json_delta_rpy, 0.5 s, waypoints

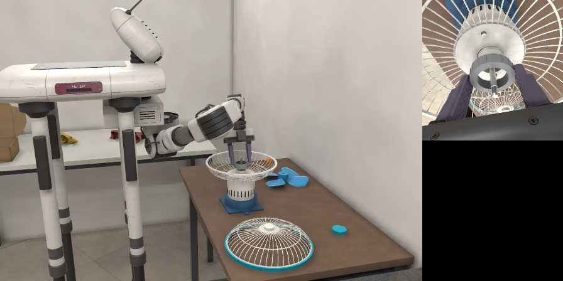R 533 -55 182, 1 -32 -95, 100 0 1, 56. Base. Camera 56 -1466 710, 24 93 -29, 97 -25 -1

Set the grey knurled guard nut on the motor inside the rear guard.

{"arm": {"position": {"x": 1.1, "y": -0.4, "z": -15.6}, "rotation": {"roll": 0.1, "pitch": 0.5, "yaw": 0.0}, "grip": 0.42}, "base": {"forward": 0.2, "left": -0.1, "turn_left": 0.0}}
